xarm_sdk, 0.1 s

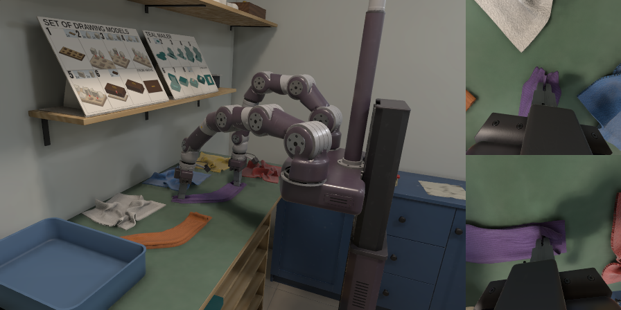R 435 -266 878, 1 0 -100, 0 -100 0, 2. L 590 -17 879, 14 10 -98, 55 -83 0, 4. Base. Camera -75 1094 1463, 35 -89 -29, -92 -38 5
right.set_servo_cartesian([435.2, -266.1, 878.2, -179.8, -0.5, -0.1])
right.set_gripper_position(22)
left.set_servo_cartesian([589.7, -17.1, 879.4, -179.8, -10.2, 33.5])
left.set_gripper_position(33)
base.move(0.0, 0.0, 0.0)

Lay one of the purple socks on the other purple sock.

right.set_servo_cartesian([435.3, -267.1, 878.4, -179.9, -0.5, -0.1])
right.set_gripper_position(30)
left.set_servo_cartesian([589.7, -17.0, 879.1, -179.8, -10.1, 33.5])
left.set_gripper_position(35)
base.move(-0.2, -0.1, 0.0)
